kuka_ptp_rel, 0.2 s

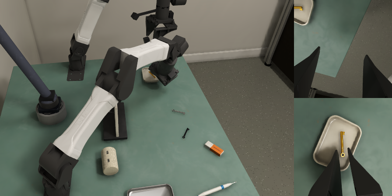R joints 46 61 41 56 67 103, 392 202 43, -4 52 -86, 79 54 29, 17. L joints -11 27 74 82 88 4, 394 356 112, -3 -3 -100, -25 97 -2, 75. Camera 247 -731 722, 10 74 -66, 99 -10 4

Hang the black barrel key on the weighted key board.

R: PTP_REL {A1 -3.54, A2 -4.45, A3 2.61, A4 1.76, A5 0.34, A6 -13.12}
R: GRIP(22.5)
